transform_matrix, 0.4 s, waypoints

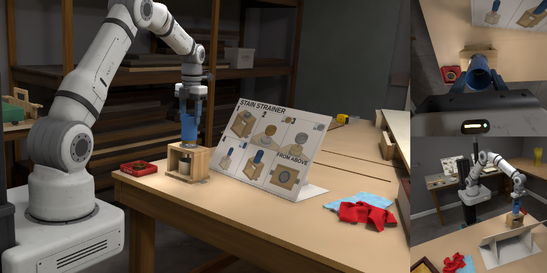R 657 130 211, 0 0 -100, -2 -100 0, 55. Camera -486 -833 506, 77 60 -23, 62 -78 5
matrix: 1.000 -0.016 0.003 0.657 -0.016 -1.000 -0.004 0.130 0.003 0.003 -1.000 0.211; gripper: 0.055

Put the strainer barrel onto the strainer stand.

matrix: 1.000 -0.016 0.003 0.657 -0.016 -1.000 -0.004 0.130 0.003 0.004 -1.000 0.201; gripper: 0.045
